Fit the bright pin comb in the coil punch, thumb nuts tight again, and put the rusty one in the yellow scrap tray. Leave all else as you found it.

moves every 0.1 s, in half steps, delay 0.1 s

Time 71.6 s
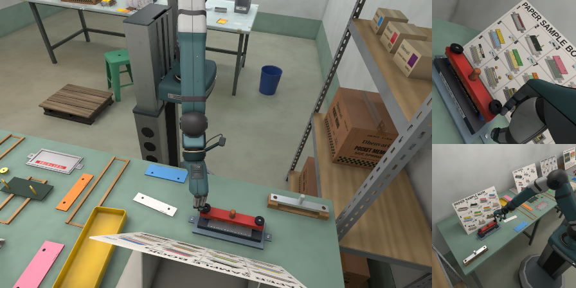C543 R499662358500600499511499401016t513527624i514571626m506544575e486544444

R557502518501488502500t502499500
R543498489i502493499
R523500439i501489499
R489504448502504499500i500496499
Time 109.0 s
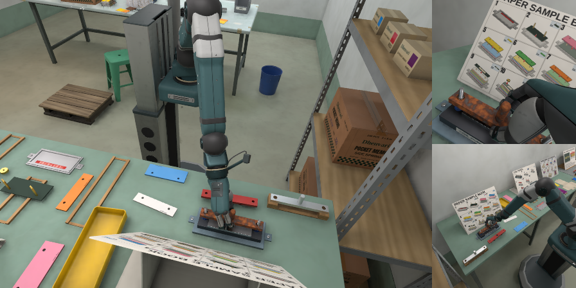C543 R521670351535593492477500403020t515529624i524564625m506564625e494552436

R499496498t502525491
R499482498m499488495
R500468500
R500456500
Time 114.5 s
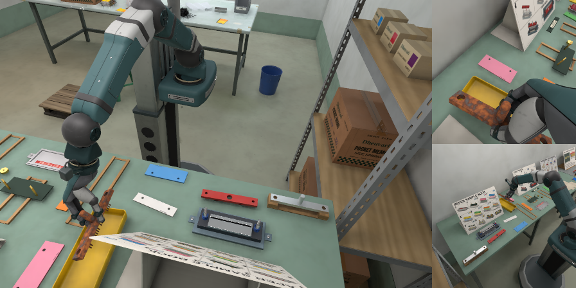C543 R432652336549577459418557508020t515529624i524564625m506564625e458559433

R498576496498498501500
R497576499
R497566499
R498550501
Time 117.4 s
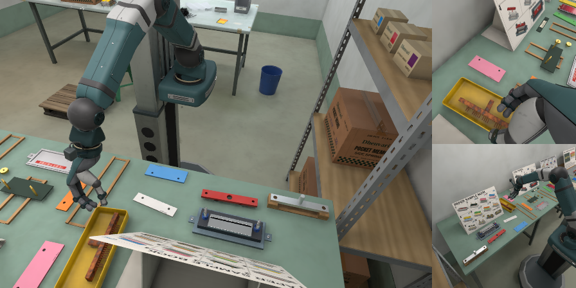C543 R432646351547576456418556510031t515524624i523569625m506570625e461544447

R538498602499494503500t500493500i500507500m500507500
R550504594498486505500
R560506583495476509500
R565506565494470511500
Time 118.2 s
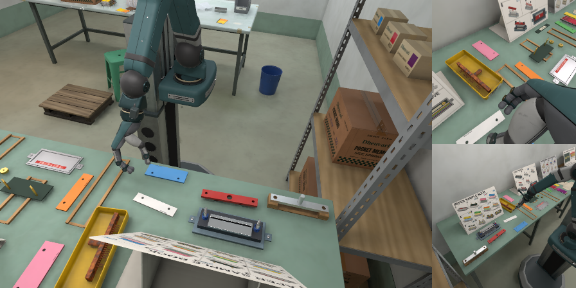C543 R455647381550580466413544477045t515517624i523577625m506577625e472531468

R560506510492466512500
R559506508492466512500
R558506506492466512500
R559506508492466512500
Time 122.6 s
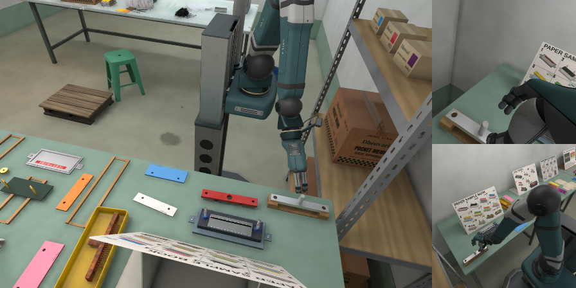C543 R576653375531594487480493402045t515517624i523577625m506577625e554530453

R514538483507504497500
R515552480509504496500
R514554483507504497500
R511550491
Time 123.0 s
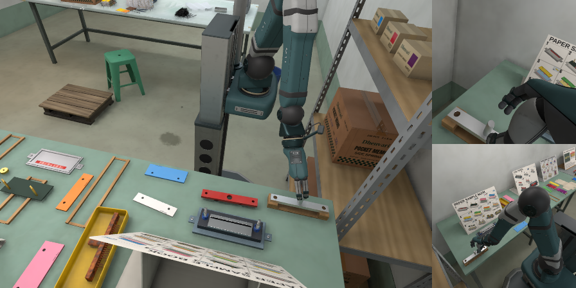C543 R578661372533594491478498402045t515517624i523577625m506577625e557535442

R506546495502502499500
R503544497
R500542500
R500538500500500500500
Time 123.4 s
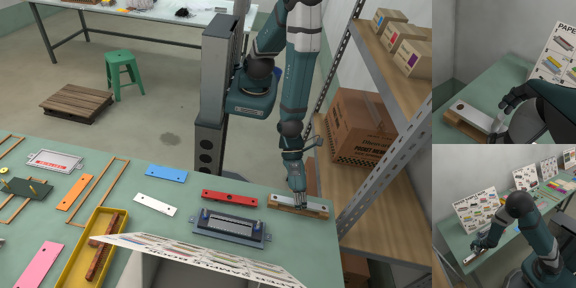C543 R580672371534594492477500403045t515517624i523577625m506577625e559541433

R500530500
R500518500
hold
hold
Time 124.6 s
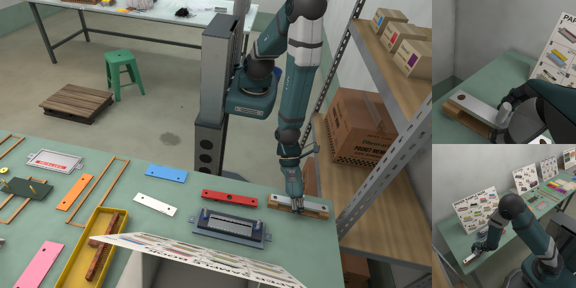C543 R580676371534594492477500403030t515524624i523570625m506568625e560544429

Rt500503500m500496500
Rt500498500i500497500m500496500
Ri500497501m500501500
Rm500501500
Ri500496500
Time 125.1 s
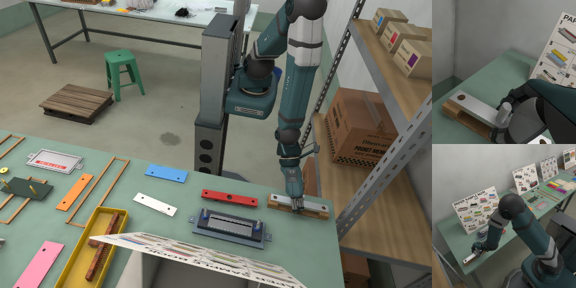C543 R580676371534594492477500403027t515524624i523566625m506566625e560544429

Ri500494500
Rt500504499i500498499m500498499
Rt501514498i499494498m500493498
Rt502522494i499490496m500489496
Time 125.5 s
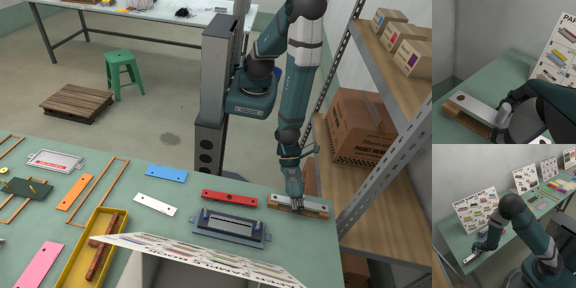C543 R580677371534594492477500403023t515526624i523564625m506564625e560544429

Rt502523493i498488496m499489496
Rt502523492i498486495m499488495
Ri498486496
R500496500
R500482500
R500464500
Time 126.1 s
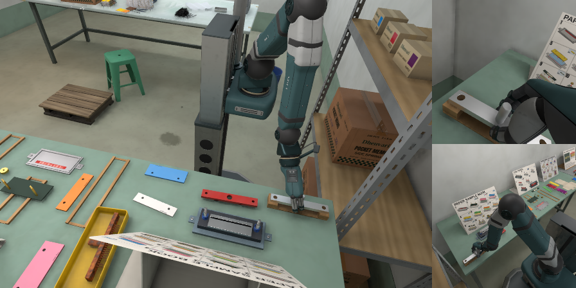C543 R580676371534594492477500403020t515528624i523563625m506563625e560543430

R500452500
R499450503
R500448500
R500448500
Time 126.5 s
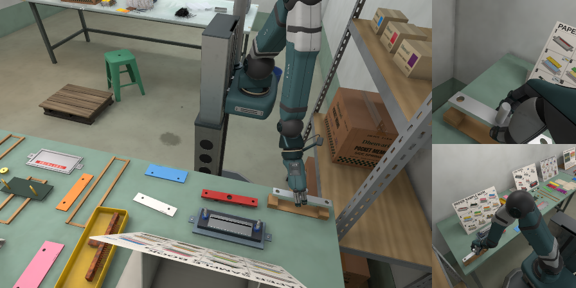C543 R580665371534594492477500403020t515528624i523563625m506563625e558537439

R500446500
R500446500
R500450500
R500460500
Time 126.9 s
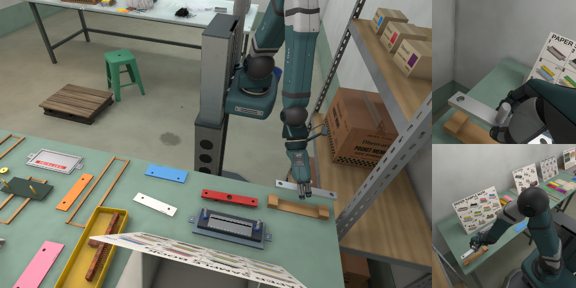C543 R580655371534594492477500403020t515528624i523563625m506563625e556532448

R500476500
R502488499
hold
hold
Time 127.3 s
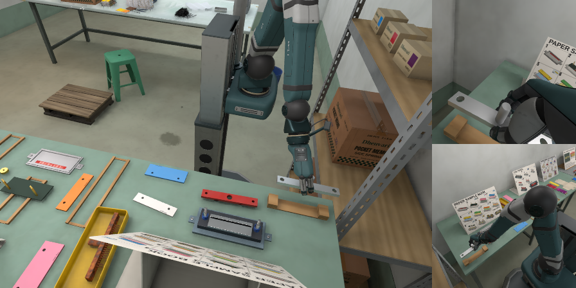C543 R580653371534594492477500403020t515528624i523563625m506563625e555531451

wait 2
B497500500
B489500500
B477500500
B464500500
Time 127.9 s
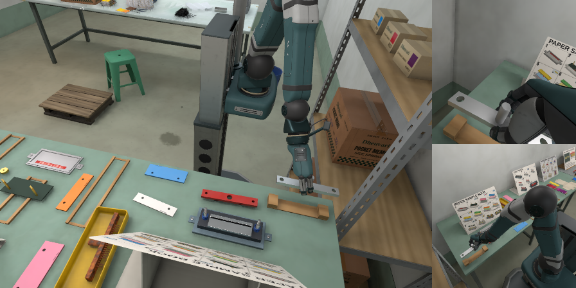C543 R576653372534594492477500403020t515528624i523563625m506563625e551531452

B453500500
B444500500
B438500499
B434500499
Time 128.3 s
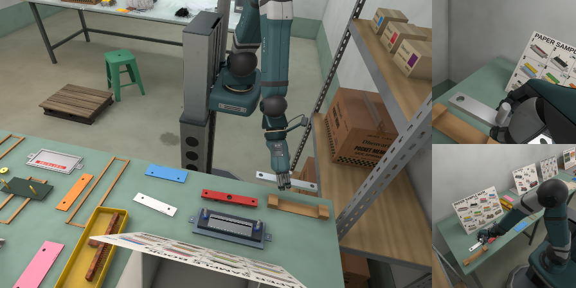C543 R557653376534594492477500403020t515528624i523563625m506563625e529531457

B433500499
Rt504524492 B435500500
R501498502 B439500500
B445500500
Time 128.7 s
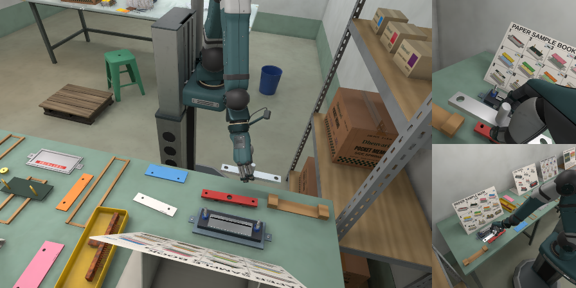C543 R527653383534594492477500403020t515528624i523563626m506563625e503531463

B455500500
B466500500
B478500500
hold
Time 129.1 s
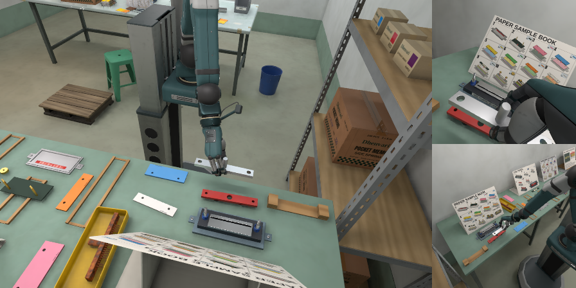C543 R513653387534594492477500403020t515528624i523563626m506563625e488531467

hold
hold
hold
hold
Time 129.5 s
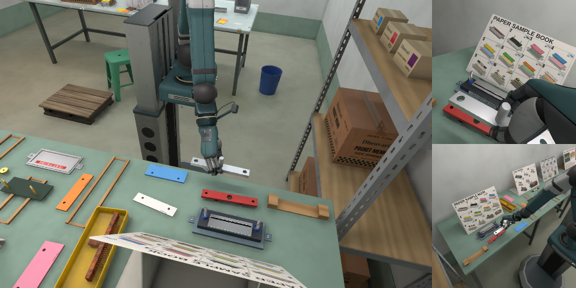C543 R512653387534594492477500403020t516527624i523563626m506563624e487531467

hold
hold
R505496473
R514496443
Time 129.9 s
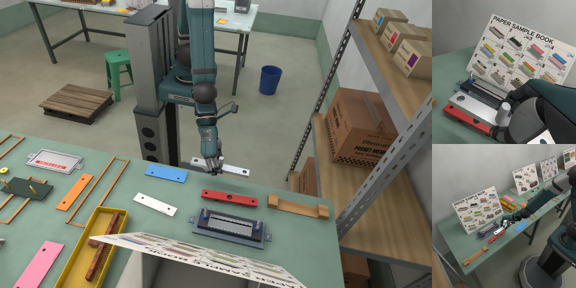C543 R512653386534594492477500403020t515527624i523563625m506563624e488531466

R523498415499500498500
R527498402
R529496394497500499500
R527498395
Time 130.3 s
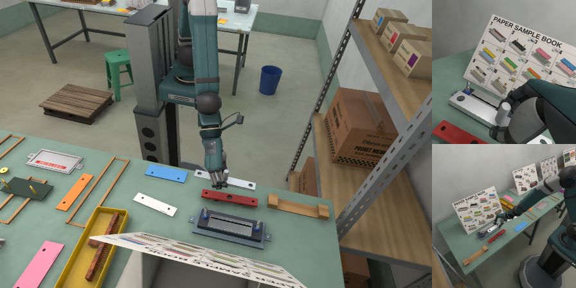C543 R517653368535593492477500403020t516527624i523563626m506563624e491537454

R521506411497500499500
R516514433
R507524464
R501528488
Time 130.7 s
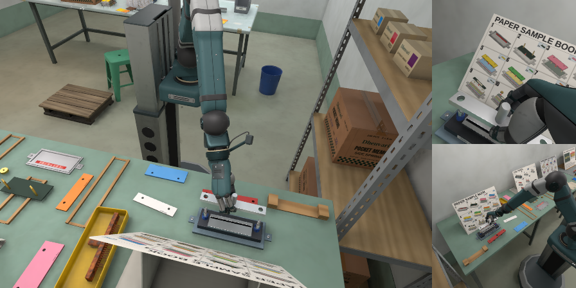C543 R521656351535593492477500403020t516527624i523563626m506563624e493545444

R498520501
hold
Rt502524492m499490496
hold
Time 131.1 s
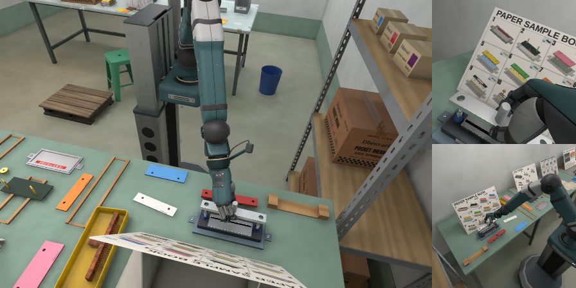C543 R521660351535593491477499403020t515527624i523563626m506563625e493547442

R500498500
R500506500
R498516501
R498522501
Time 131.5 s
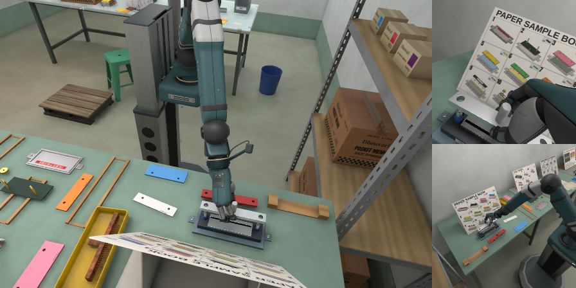C543 R521661351535593491477499403020t515528624i523563626m506563625e494548441

R498522501
R501512502
hold
hold
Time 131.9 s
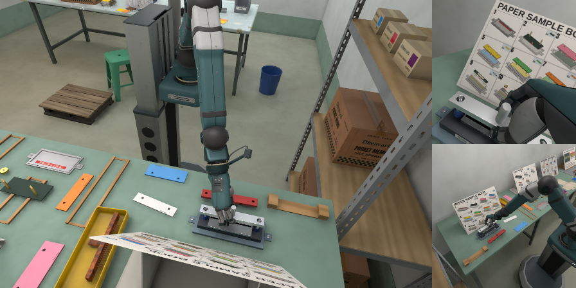C543 R521665351535593491477499403020t515528624i523563626m506563625e494549439

hold
R498500501
R498502501501502497500
R500508500
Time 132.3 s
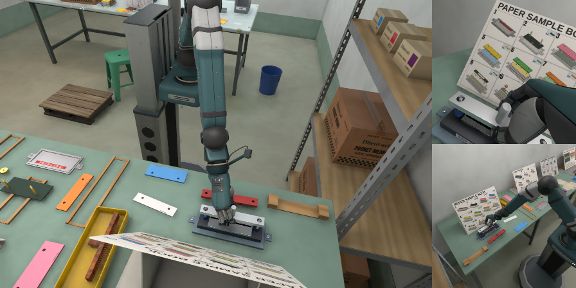C543 R521666351536593491477500403020t515528624i523563626m506563625e494550439

R500512500
R500516500
R500516500
R498510501
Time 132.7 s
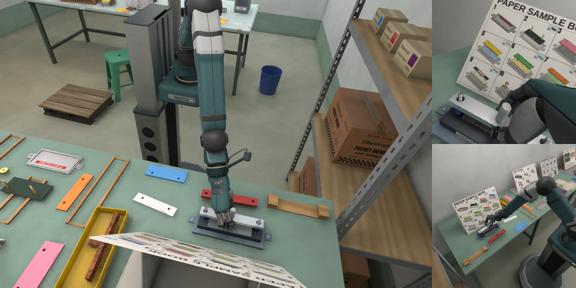C543 R521669350536593491476500403020t515528624i523563626m506563625e494552437

hold
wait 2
R501500502t502512497i499493498m500494498
Rt499500500i500499500m500499500
Rt500498500i500502500m500502500
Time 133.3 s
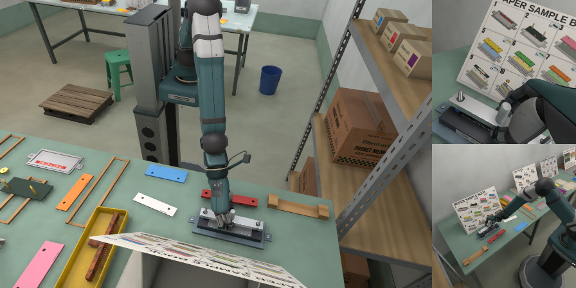C543 R521670351536593491476500403023t515526624i524563626m506564625e494552436

Rt500496500i500504500m500504500
Rt500491500i500512500m500511500
Ri500512499m500511500
Rt500496500i500507499m500507500
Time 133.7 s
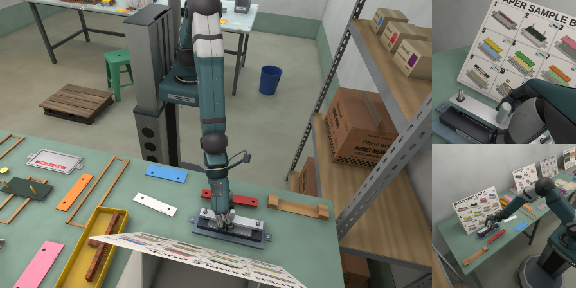C543 R521670351536593491476500403040t514519624i524574626m506574625e495552436

Ri500502500m501502500
hold
Rt501500500
R500486500
R500458500
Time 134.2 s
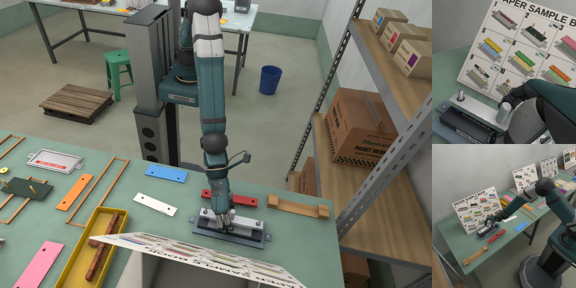C543 R521668351536593491476500403043t515518624i524576626m507576625e494552437

R501434513
R501422535501496502500
R502438563502492504500
R503474589503488505500
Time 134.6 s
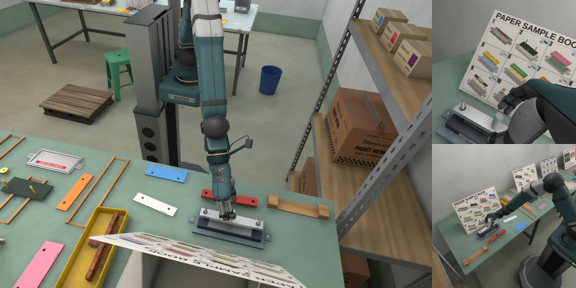C543 R521654360535594492480500402043t515518624i524576626m507576625e493542448

R503508598503488507500
R504530591503488507500
R504542566502490504500
R503544531
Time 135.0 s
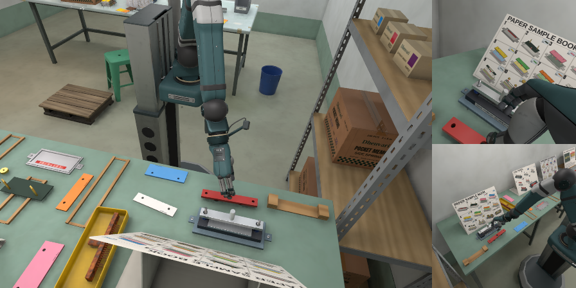C543 R521661376531595496487500401043t515518624i524576626m507576625e493538454

R503536507
R502518499
hold
R501500502500500500500
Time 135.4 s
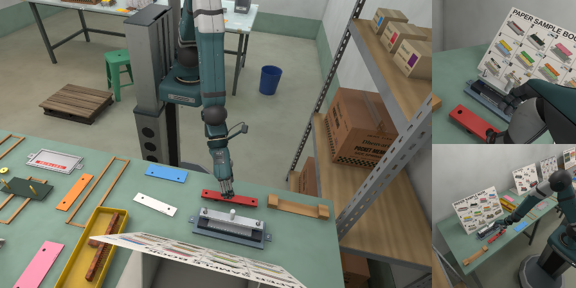C543 R522664377531595496487500401043t515518624i524576626m507576625e494540451

hold
R500508500499502498500t500499500m500501500
R498520501499506494500
R498532501499508494500
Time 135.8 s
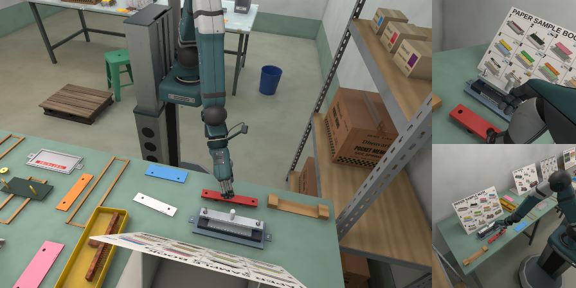C543 R522666377533594495485500401044t515517624i524576626m507576625e494541450

R500538500500506496500
R500540500
R501540502
R500538500
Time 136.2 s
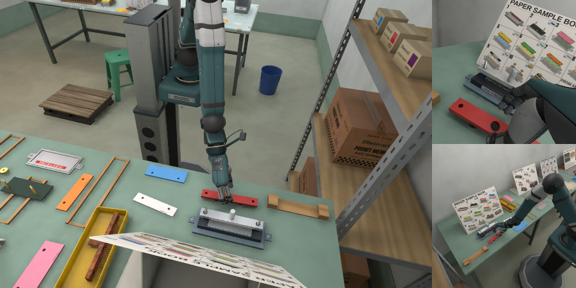C543 R522674377535594494483501402044t515517624i524576626m507577625e496546443

R500532500
R498522501
hold
R500502500
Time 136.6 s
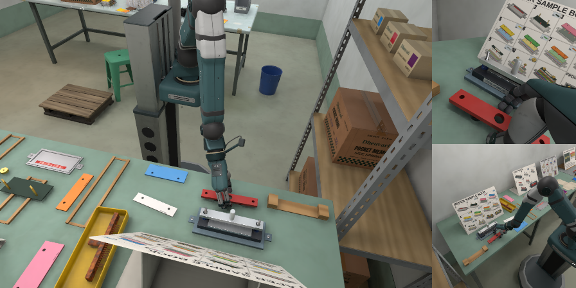C543 R522679377535594494483500402044t515517624i524576626m507577625e497549440

hold
Rt500505500i500494500m500495500
hold
Ri500494500m500495500
Rt500504500i500494500m500495500
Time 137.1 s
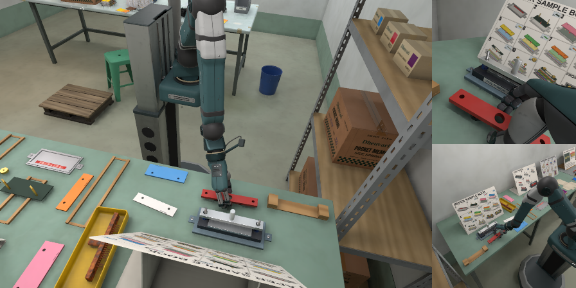C543 R522679377535594494483500402035t515521624i524571626m507572625e497549440

Ri500494500m500495500
Rt500503500i500500499m500495500
Rt500504500m500495500
Rt500499500i500498500m500499500
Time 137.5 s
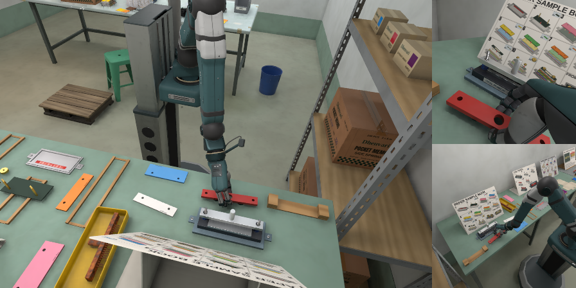C543 R522679377535594494483500402028t515524624i524568625m507567626e497549440

Rt500506499i500494500m500497499
Rt501512497i499491498m499494497
Rt501517496i499491498m499492497
hold
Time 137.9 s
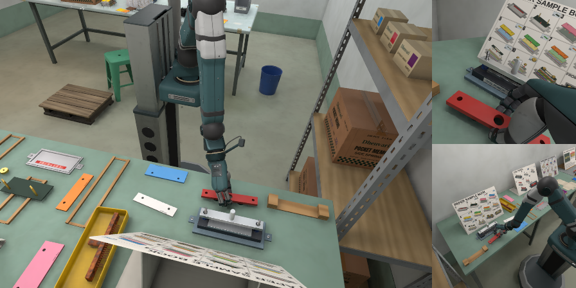C543 R522679377535594494483500402025t515525624i524565626m506566625e497549440

Rt501517496i499491498
hold
R500488500
R500468500
R500452500
R500446500
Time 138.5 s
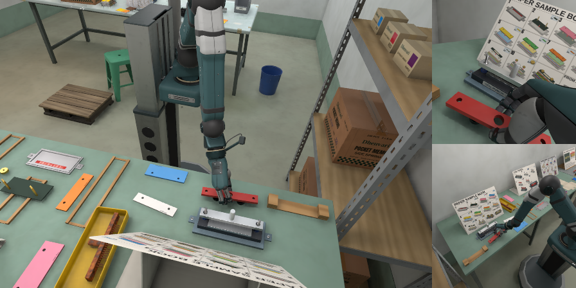C543 R522673377535594494483500402025t515525624i524565626m506566625e496545444

R500448500
R500454500
R500468500
hold
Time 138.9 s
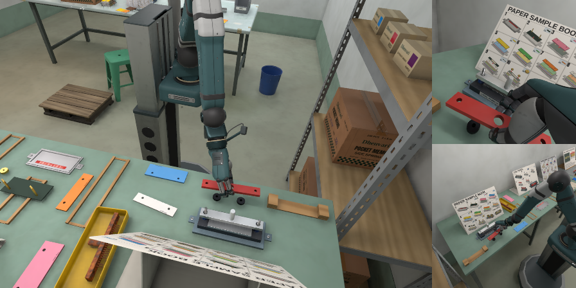C543 R522665377535594494483500402025t515525624i524565626m506566625e494540451

R502496499
hold
hold
R501472497
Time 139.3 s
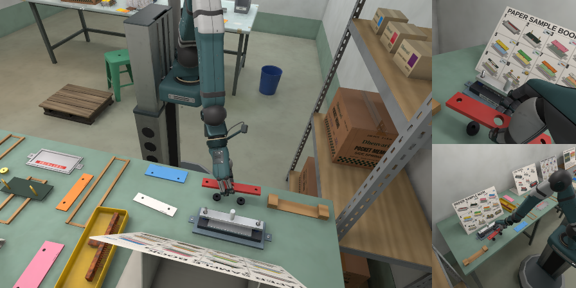C543 R522664377535594494483500402025t515525624i524565626m506566625e494540451

R500446487499502498500
R498438461498506496500
R497448431498508496500t503517495
R498470409500508496500
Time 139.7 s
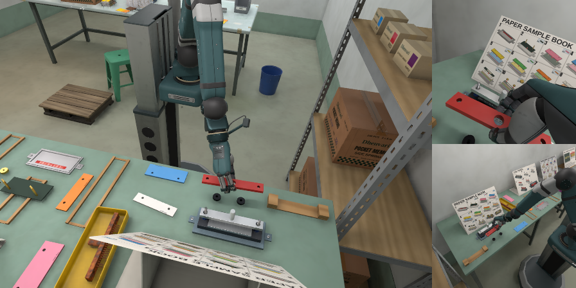C543 R522652366536593492478500402025t515525624i524565626m506566625e492537455

R498490404498510496500
R497502422498508496500
R496510443498506496500
R497518469
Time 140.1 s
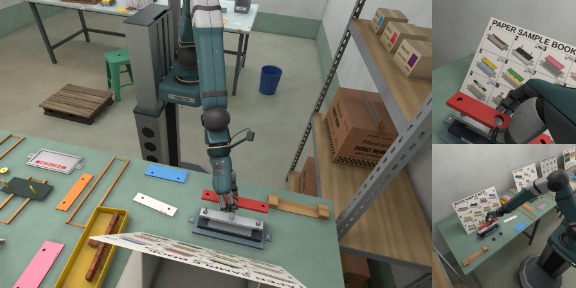C543 R522653352538592490474501403025t515525624i524565626m506566625e492543446

R497524488
R497516499
R498506501
hold
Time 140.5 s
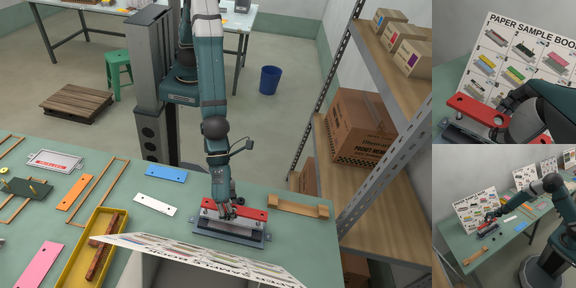C543 R521657351538592489473500404025t515525624i524565626m506566625e493545444

hold
R498500501498498501500t502516496i498490497
R499502503
R499506503498498501500
R500510500499498503500
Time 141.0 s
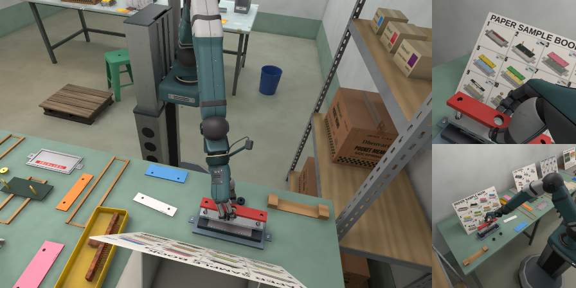C543 R521657351538592489474499403025t515525624i523565626m506566625e493545443

R498514501
R498518501
R501520502
R500520500
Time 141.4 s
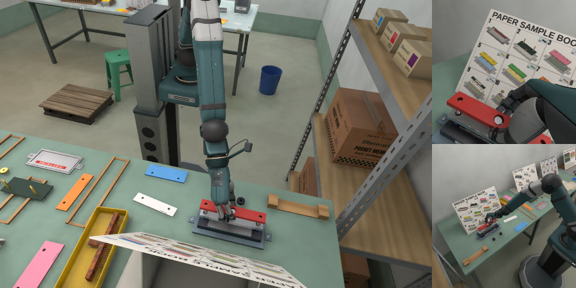C543 R521660351537592489475499403025t515525624i523565626m506566625e493547441

R500520500
R500522500
R500520500
R500518500
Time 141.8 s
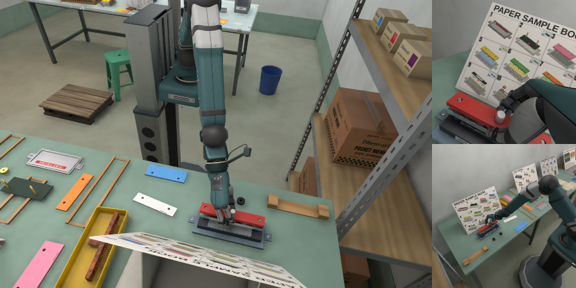C543 R521665351537592489475499403025t515525624i523565626m506566625e494550439

hold
R501504502
hold
hold
